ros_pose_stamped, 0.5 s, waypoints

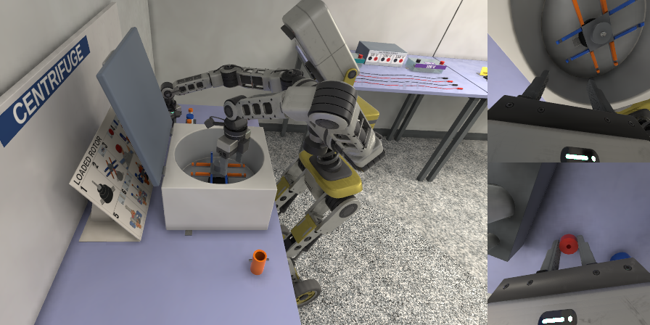R 498 -509 761, 0 0 -100, 86 50 0, 32. L 380 43 976, 0 0 -100, -82 -57 0, 72. Base. Camera 644 703 1585, -32 -70 -64, -94 34 10
right_pose: {position: {x: 0.4979, y: -0.5089, z: 0.7613}, orientation: {x: -0.498, y: -0.867, z: -0.001, w: 0.001}}
right_gripper: {position: 0.0322}
left_pose: {position: {x: 0.3799, y: 0.0430, z: 0.9758}, orientation: {x: 0.887, y: -0.461, z: 0.001, w: 0.000}}
left_gripper: {position: 0.0722}
base: {forward: 0.0000, left: 0.0000, turn_left: 0.000}

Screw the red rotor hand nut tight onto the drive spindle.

right_pose: {position: {x: 0.4867, y: -0.4629, z: 0.8228}, orientation: {x: -0.409, y: -0.913, z: -0.001, w: 0.000}}
right_gripper: {position: 0.0243}
left_pose: {position: {x: 0.3696, y: 0.1627, z: 0.9880}, orientation: {x: 0.935, y: -0.354, z: -0.002, w: 0.002}}
base: {forward: 0.0001, left: 0.0000, turn_left: 0.000}
